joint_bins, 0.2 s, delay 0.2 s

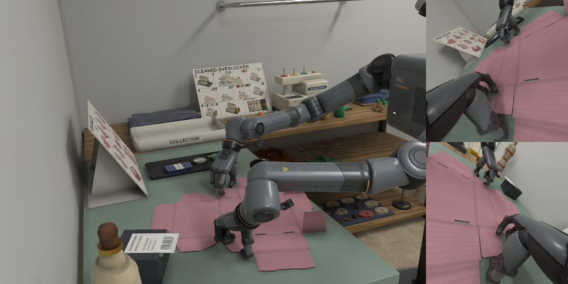R joints 48 34 -42 76 64 -53 -14, 700 -91 4, 7 5 -100, 65 75 9, 32, tips 17 13 109, 27 80 111, 6 44 75, -13 40 67. L joints 56 31 -25 45 80 -69 -58, 731 228 4, 4 -7 -100, -49 87 -8, 32, tips 17 -13 109, 27 -79 111, 6 -44 75, -13 -40 67. Torso joints 548. Base. Camera 865 1033 581, -11 -94 -33, -99 14 -5

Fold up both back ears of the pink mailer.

128 128 128 127 128 128 128 86 128 128 128 128 128 128 128 128 128 128 128 128 129 127 128 127 128 128 128 87 128 128 128 128 128 128 128 128 128 128 128 128 128 128 128 128
